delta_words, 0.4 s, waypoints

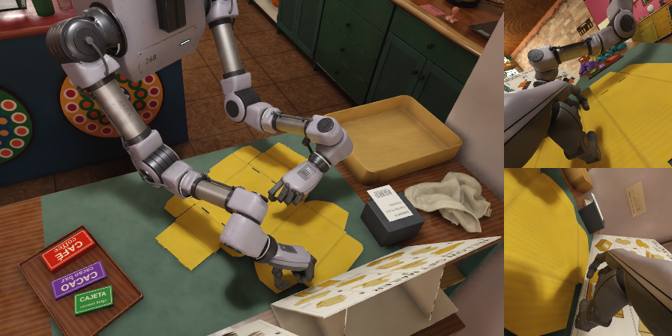R 157 860 446, 28 88 -38, 92 -14 36, 23, tips 16 20 109, 23 73 110, 5 44 74, -11 40 66, -27 37 59. L 125 835 681, -31 93 -17, 69 35 63, 24, tips 16 -20 109, 23 -73 110, 5 -43 75, -11 -40 66, -27 -38 60. Base. Camera 888, 4 72 69, 100 -5 0

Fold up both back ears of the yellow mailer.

R left 26 down 1 near 7 ccw 1 close 1t500500500i500500500m500500500r500500500l500500500 L left 44 down 8 away 16 tipnear 5 tipleft 9 close 1t500500500m500500501r500500501l500500500 B500500500
